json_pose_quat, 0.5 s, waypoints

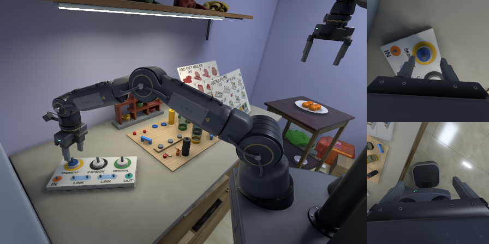R 440 -64 486, 0 0 -100, 0 -100 0, 110. L 154 840 82, 2 14 -99, 99 -14 0, 57. Base. Camera -374 374 603, 86 7 -50, 13 -99 8
{"right": {"position": [0.440, -0.064, 0.486], "rotation": [0.001, 1.000, 0.000, -0.001], "gripper": 0.110}, "left": {"position": [0.154, 0.840, 0.082], "rotation": [0.046, -0.753, -0.655, -0.051], "gripper": 0.057}, "base": [0.000, 0.000, 0.000]}

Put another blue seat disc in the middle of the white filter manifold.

{"right": {"position": [0.441, -0.064, 0.486], "rotation": [0.000, 1.000, 0.000, -0.001]}, "left": {"position": [0.257, 0.781, 0.110], "rotation": [0.045, -0.753, -0.655, -0.050]}}
